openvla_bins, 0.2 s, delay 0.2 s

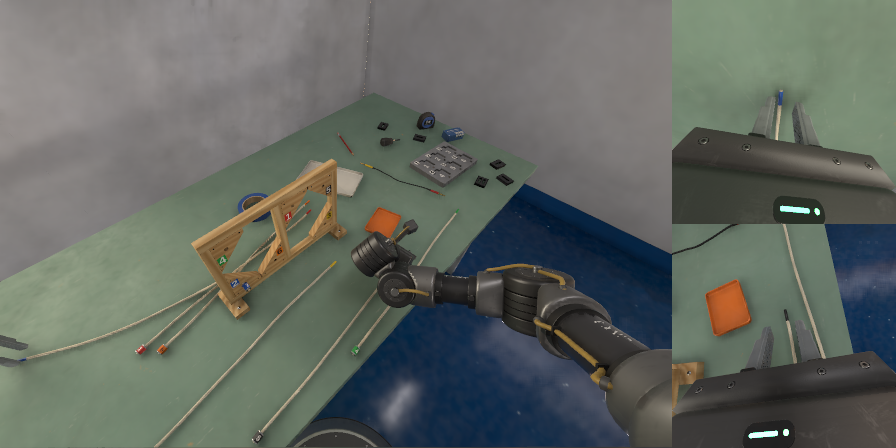R 176 73 789, 47 5 88, 75 51 -43, 32. L -733 298 664, 27 59 76, -17 -75 64, 26. Base. Head 0 50. Camera 725, 0 -64 -77

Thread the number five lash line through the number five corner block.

128 128 128 128 128 128 73 128 119 117 128 128 128 60 128 128 128 128 128
